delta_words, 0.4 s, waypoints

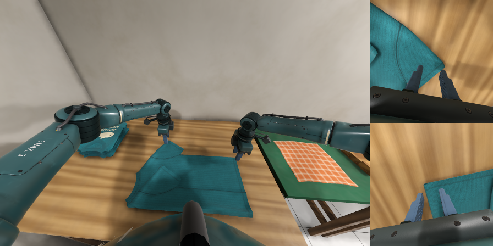R 255 505 374, 0 100 0, -7 0 -100, 34. L -102 503 481, 0 100 0, 7 0 100, 37. Base. Head 3 39. Camera 1344, 0 63 78, 100 0 0

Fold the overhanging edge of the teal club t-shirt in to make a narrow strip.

R down 42 near 1 L right 3 down 44 away 7 tipaway 0 B500500500 E501500
